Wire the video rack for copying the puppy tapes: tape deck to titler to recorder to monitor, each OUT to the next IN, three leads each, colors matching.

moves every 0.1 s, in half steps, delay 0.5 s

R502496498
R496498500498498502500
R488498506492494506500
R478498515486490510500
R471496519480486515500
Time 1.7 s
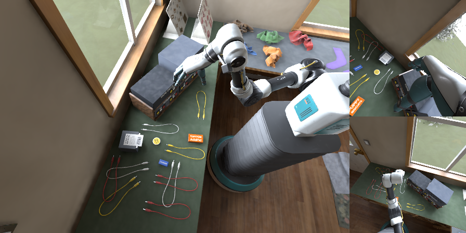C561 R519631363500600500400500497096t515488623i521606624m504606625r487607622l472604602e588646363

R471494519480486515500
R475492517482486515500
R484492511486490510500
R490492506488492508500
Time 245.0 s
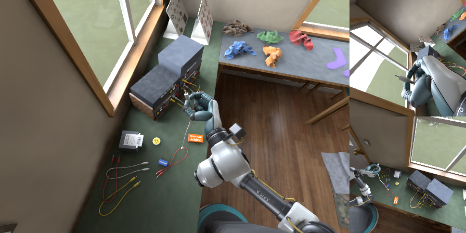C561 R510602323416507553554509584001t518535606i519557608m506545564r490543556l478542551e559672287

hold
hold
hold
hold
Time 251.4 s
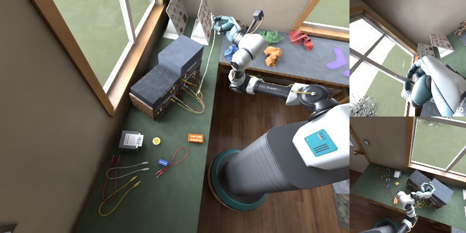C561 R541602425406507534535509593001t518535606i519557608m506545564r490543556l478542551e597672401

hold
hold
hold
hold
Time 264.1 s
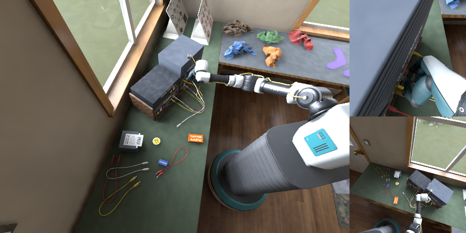C561 R529727454444583492550541576000t517537606i519557608m506545563r490543556l478542551e620685411

Ri500501500m500499507r500500505
Rm500500505r500500504l501499506
Rt500501500m500501504
Rr500500502l501499504
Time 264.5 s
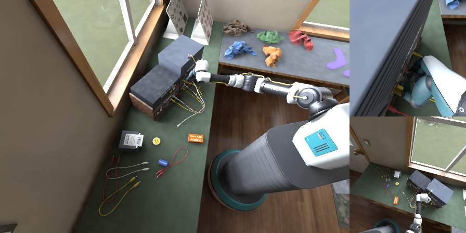C561 R529727454444583492550541576008t517531606i518563608m506544564r490542557l478541551e620685412

R507494497r500500502
R510488497r500500502
R516478498r500500502
R525464495502498498500
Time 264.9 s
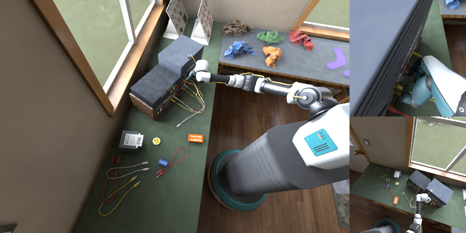C561 R529727454444583492550541576012t517528606i517566608m506543572r490540563l478540556e620685412

R539446479505492493500
R542438460510486485500
R528448445515476482500
R507470438514468486500
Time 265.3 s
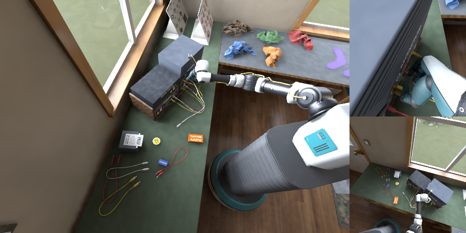C561 R530727454444583492550541576011t517528606i518566608m506544574r490540565l479539559e622685413

R487488436513462492500
R477498436512460500500
R471504433511460506500
R471506433511460510500
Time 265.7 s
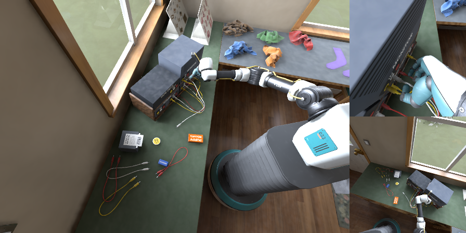C561 R536719451448585493549536580011t517528606i518566608m506544574r490540566l479539559e629677421

R472508429508460511500
R476510430508460511500
R478516428509460509500
R484526429509460509500
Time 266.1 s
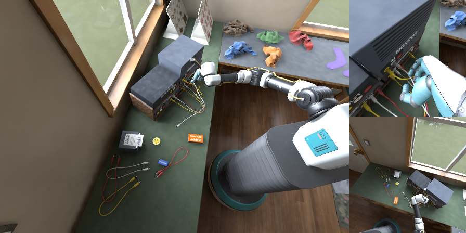C561 R535716439455589490531526592011t517528606i518566608m506544574r490540566l479539559e629680419

R486534429507460505500
R492540430508458503500
R494544432508458501500
R494544432508458501500
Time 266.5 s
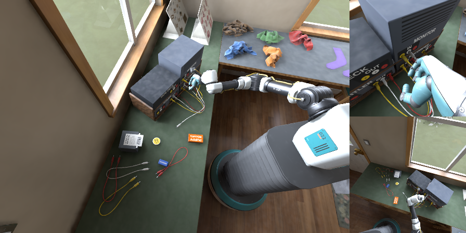C561 R530718426453587484504521598011t517528606i518566608m506544574r490540566l479539559e631688415

R492538432506460503500
R491530434507460505500
R491524434507460507500
R491524434509460507500
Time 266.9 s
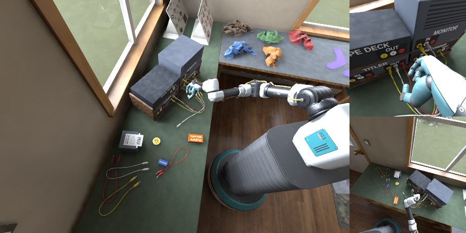C561 R527724413456586476477515596011t517528606i518566608m506544574r490540566l479539559e633696408

R489530434509460509500
R490542440507464509500
R494556459505476509500
R499562478503486505500
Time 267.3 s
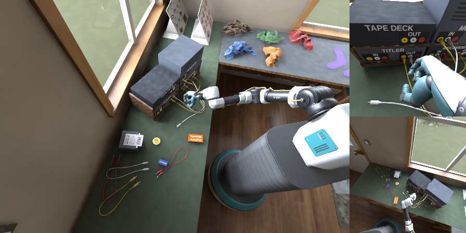C561 R525732400462587469452510587011t517528606i518566608m506544574r490540566l479539559e636704400

R501554490
R501536494
R500516498
hold
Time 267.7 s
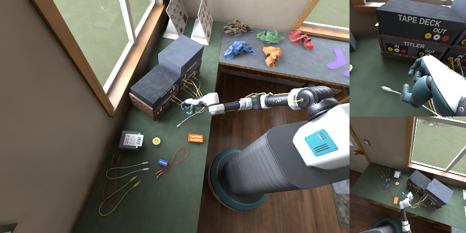C561 R523738388466587464430502572011t517528606i518566608m506544574r490540566l479539559e637709393

hold
hold
R502496498
R495500491
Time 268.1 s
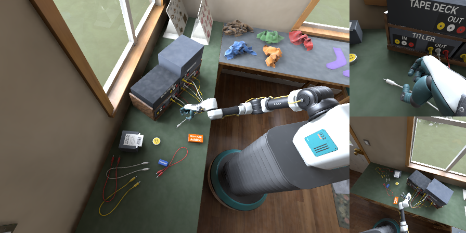C561 R523749385467587464426500567011t517528606i518566608m506544574r490540566l479539559e639713387

R477510475500498502500
R461520460500494502500
R458526458498494500500
R466528467500494500500
R479532479500494500500
R490534488
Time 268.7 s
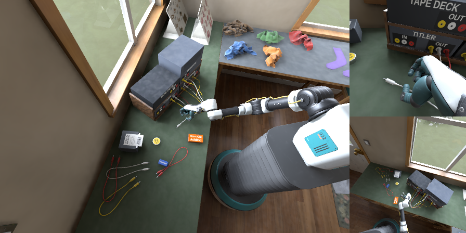C561 R523750385466587464426500567011t517528606i518566608m506544574r490540566l479539559e639713386

R495534493
R501530496
R502522498
R502512500
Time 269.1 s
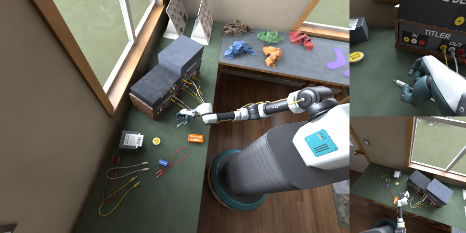C561 R516755378468587462424500565011t517528606i518566608m506544574r490540566l479539559e631715377

R500508498
R500504498
hold
hold
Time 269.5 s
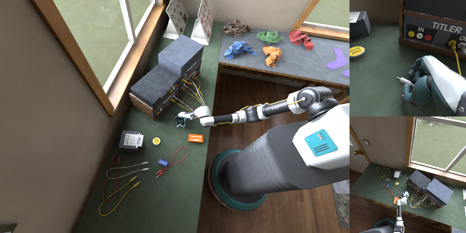C561 R514763376468587461422500563011t517528606i518566608m506544574r490540566l479539559e629715373

Rt500504500i500495500
hold
Ri501495500
Rt500502500i501495500
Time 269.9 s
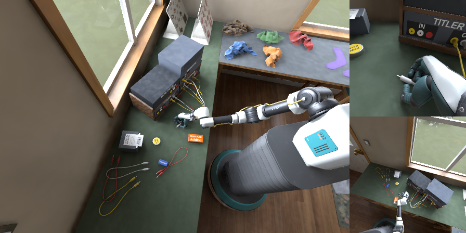C561 R514764376468586461422500563011t517529606i518566608m506544574r490540566l479539559e629715373

Ri501495500
Ri500495500
Rt499498500i499500500
Rt499503499i500497498m500500499r500500499
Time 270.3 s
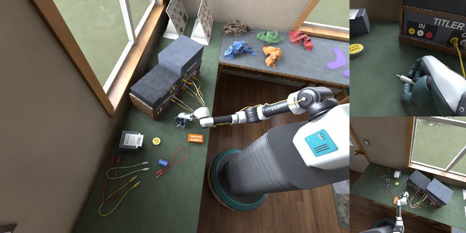C561 R514764376468586461422500563007t518531606i518563608m506544574r490540566l479539559e629715373

Rt500507497i501494496m500500497r500500497l500500498
Rt501510496i502491495l501500497
Ri502492496m500500497r500500497
Rt500507497i501493497m500500497r500500497l501501497
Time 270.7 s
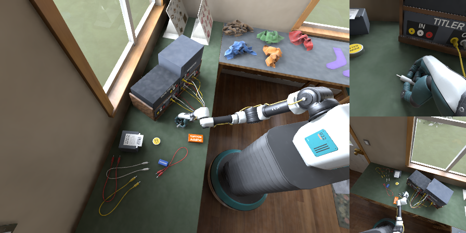C561 R514764376468586461422499563003t518533606i519557608m506544574r490540566l479539559e629715373

Rt500508497i501492496m500500497
R502498498500498500500i501491496m500500497r500500497l500500498
Rm500500497r500501497l500500498
Rm500500497l500500498
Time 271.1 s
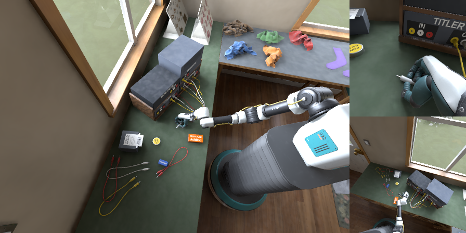C561 R514765376468586461423500563001t518534605i519556607m506544572r490540564l479539558e629715373

hold
R504480501500506502500t501508496m500500497r500501498l500501498
R506454503500514502500
R507416505501524506500t501506498i501494497m500501498r500501498
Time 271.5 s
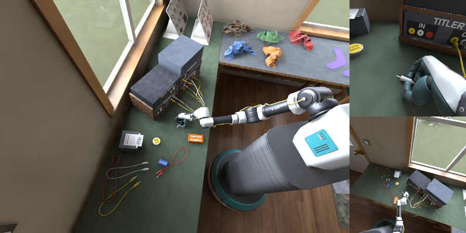C561 R514765376468586461422500563000t518535605i519556607m507544568r490540560l479540555e629715373

R509390507505528509500t500503499i500496498l500501499
R511376508507532511500i501496498r499501499
R511374508508532511500t501505497i501495497
R511374508508532511500t501506497i501494497
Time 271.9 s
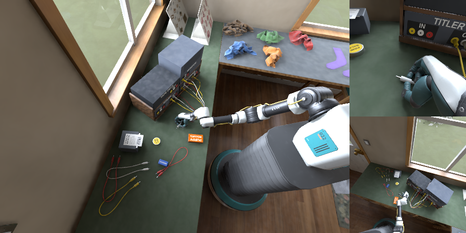C561 R514764376468586461423500563000t518535606i519556607m507544565r490541558l479540552e629715373

R512374512508530515500t501507496i501493496
R519380523508530517500t501508496i502492495
R529390538507532519500i502491495
R542408559508534517500t501508496
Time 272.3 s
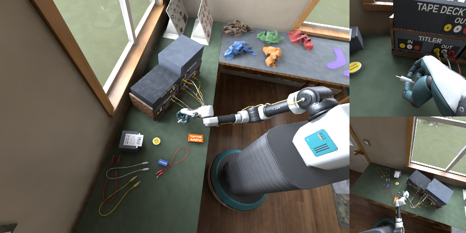C561 R515746378458585469435495576001t517534606i519556608m507545563r490542556l478541551e632716374

R554428574510534516500
R562454586512534514500
R566476592513532510500
R569490597511532508500
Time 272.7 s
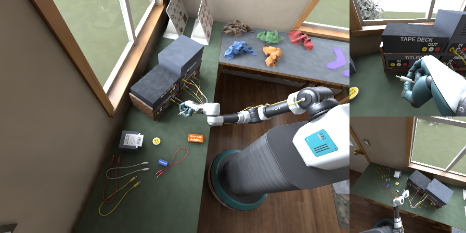C561 R517723381445582484452485587001t518535606i519556607m507545563r489543556l478542551e631716373

R567494596511532506500
R567496594513534506500
R567498594515536506500
R565498594515538508500
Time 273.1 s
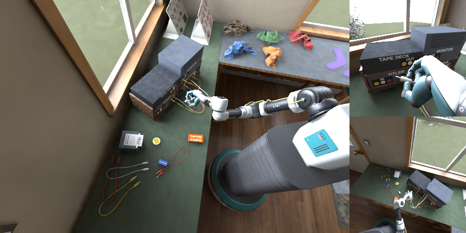C561 R526709395435576502475476594001t517535606i519556607m507545563r489543556l478542551e635714383

R563498594513540508500
R560498589511542508500
R560498587511542506500
R559498585511542506500
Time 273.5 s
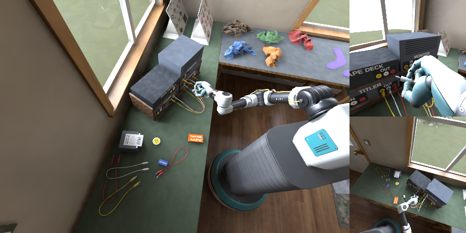C561 R539707415434572522496468595001t517535606i519556607m507545563r489543556l478542551e645705402

R559498583511542506500
R559500585509542505500
R559504585508542503500
R556516587502542500500
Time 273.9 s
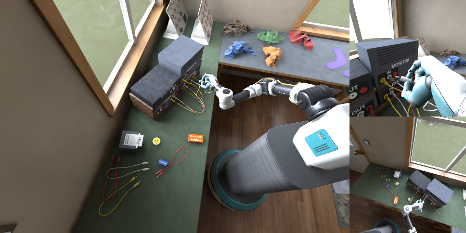C561 R551707434438565544522461589001t517535606i519556607m507545563r489543556l478542551e651693415

R552534586492540497500
R539552568478530497500
R523564548468522499500
R509570523461512505500
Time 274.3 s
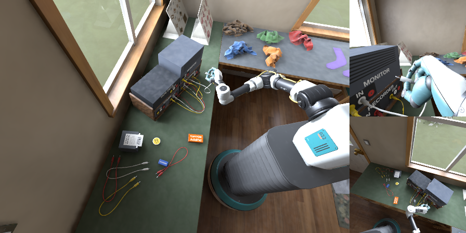C561 R563707452450559563546456577001t517535606i519556607m507545563r489543556l478542551e651684422

R497568508459508506500
R488564502457504506500
R482562501457502506500
R479556507458500508500
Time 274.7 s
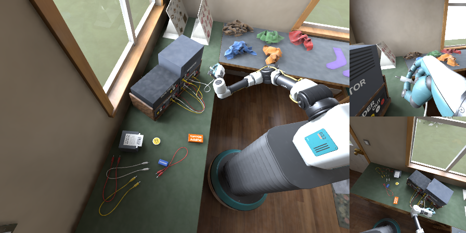C561 R573714468468562571564459565001t517535606i519556607m507545563r489543556l478542551e649678425

R476554511460498510500
R473548516460496514500
R471546518461494517500
R471540522463494519500
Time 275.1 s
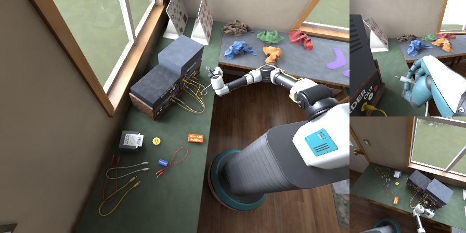C561 R573730471469580552570482569001t517535606i519556607m507545563r489543556l478542551e647676426

R471542522465492521500
R475536521471490522500
R480528515477490521500
R484518510485492518500t502508496
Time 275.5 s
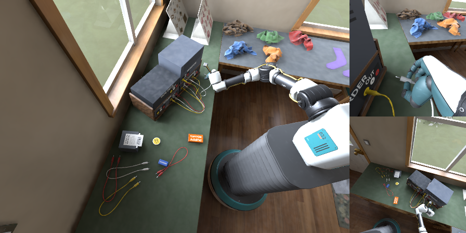C561 R569740472464588532569503572001t517535606i519556607m507545563r489543556l478542551e645676426

R489512507490494513500
R495506503495498507500i501493496
Rt501505498i500495498
Rt501503499i500497498
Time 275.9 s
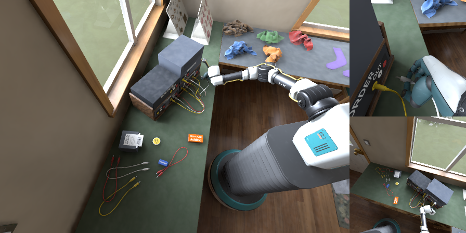C561 R562749476451587509564529572001t517535606i519556607m507545563r489543556l478542551e643676426

hold
hold
Rm500500501r500500501l501500501
hold
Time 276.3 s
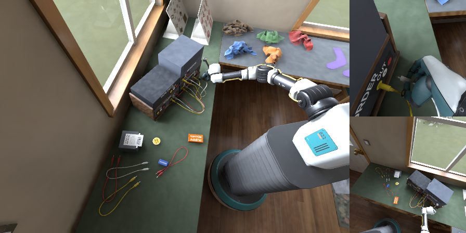C561 R559752478443582500557540571001t518535606i519556607m507545563r489543556l478542551e642677425

R501494496
hold
hold
R501496496
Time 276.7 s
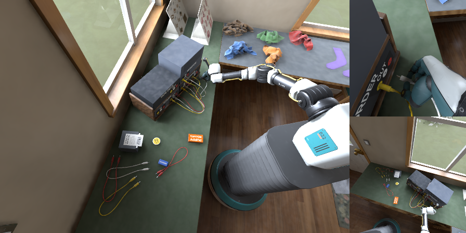C561 R559752478442582500557541571001t519534606i519557608m507545563r489543556l478542551e642677425

hold
hold
R493494505500496500500
R486492512500492500500
R480492515500490502500
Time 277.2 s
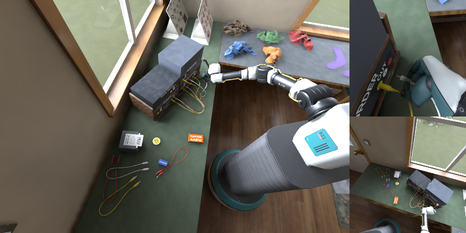C561 R559752478443582500558541571001t519534606i519557608m507545564r490543557l478542552e642677425

R482494516502492502500
R484494512
R489496507
R491494505
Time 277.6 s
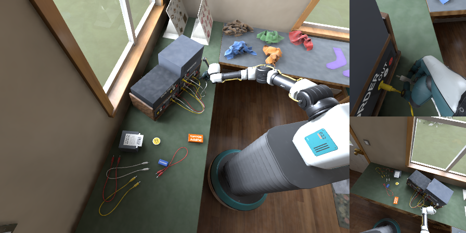C561 R558752478443582499556541572001t519534606i519557608m507545564r490543557l478542552e642677424

R493496503
hold
R498494500
hold
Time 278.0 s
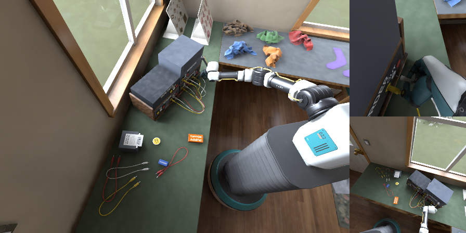C561 R554752482442581496553541574001t519534606i519557608m507545564r490543557l478542552e637681421

hold
R503496496
R500496498t500507497i501493497m500500501
R496494499t501511494i502488494
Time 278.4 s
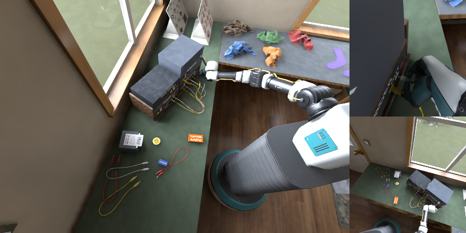C561 R553752483442581497553541574001t519534606i519557608m507545564r490543557l478542552e634683419

R493492503500502498500t501513493i503487493m500500499
R492492503t502514492i503486491
R490492503500502498500t502516491i504484489r500501499
R488492502500502500500t502519489i504481487l500500499
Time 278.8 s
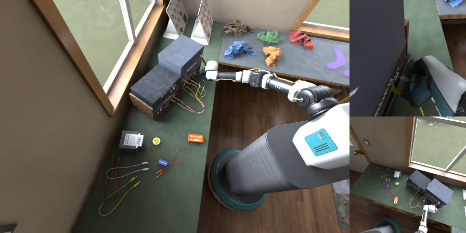C561 R553752483442581497553541574001t519534606i519557608m507545564r490543557l478542552e633683419

R488490502500502500500t503521487i505479484
R485490504500502500500t504523485i506477482
R485490504500502500500t505525482i507475479
R485490504
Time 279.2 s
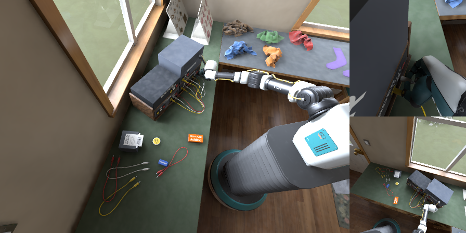C561 R552752484443582497554540574000t518535605i519556608m507545563r490543557l478542552e630684418

R486488502t505525483i506475479
Rt505525483
hold
hold
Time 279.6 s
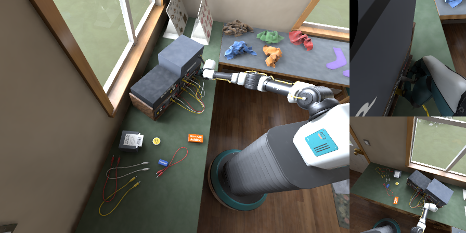C561 R550752485443582497556541572000t517536605i518557608m507545563r490543556l478542551e626684415

R494490501502496502500
R498492500504494503500
R505492497504494503500
R507494495502494502500
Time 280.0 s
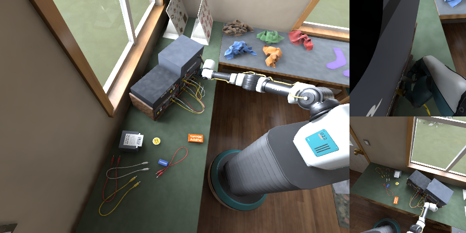C561 R550752485444583498557541572000t516537605i518557608m507545563r490543556l478542551e622684413

R507494495
hold
R505492495
hold
hold
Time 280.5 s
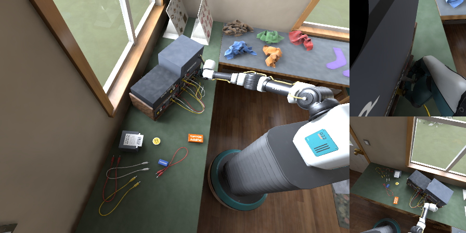C561 R550752485443582497555540573000t517537605i518557608m507545563r490543556l478542551e625684415

hold
Rt501514492i503485491
Rt499500500i500499500
Rt500498500i500502500
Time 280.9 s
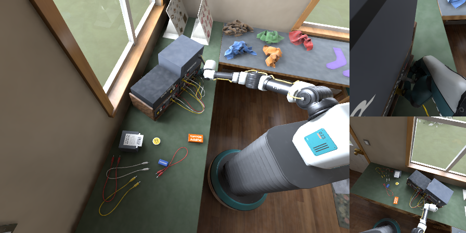C561 R550752484442582496553541574000t518537605i519557608m507545563r490543556l478542551e628684416

Rt500496500i499504500
Rt500492501i499508499m500499503r500499502l500499501
Rt500492502i499508499m500500506r500498506l501497503
Rt500496500i500505499m500500506r500499504l501498505
Rt500500499i500501500m500500506r500497504
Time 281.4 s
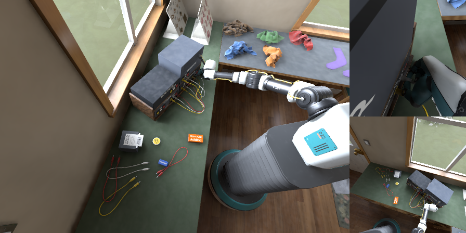C561 R551752484443582496553541574000t518536606i519557609m507545563r490543556l478542551e628684417

Ri500499500m500499505r500498504l500500502
Rm500499504r500499505l500500502
hold
R505492497l501500502
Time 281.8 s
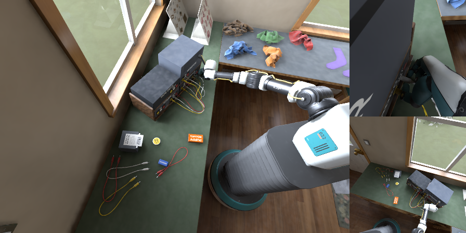C561 R551752484442582496553541574013t518527607i517566608m507544567r490542560l478539553e629684417

R508486497
R516476498l500500502
R527462494502498498500m500500501l500500502
R536448485503496490500
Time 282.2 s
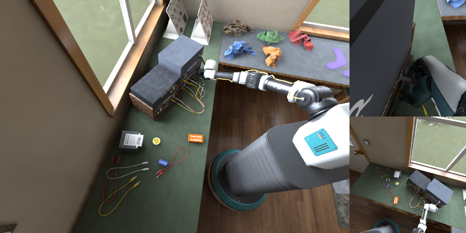C561 R551752484442582496553541574011t518528606i517566608m507543573r490540564l478539556e629684417

R537446469505492482500
R527454453506486473500
R513466437509480467500
R499470421511476467500
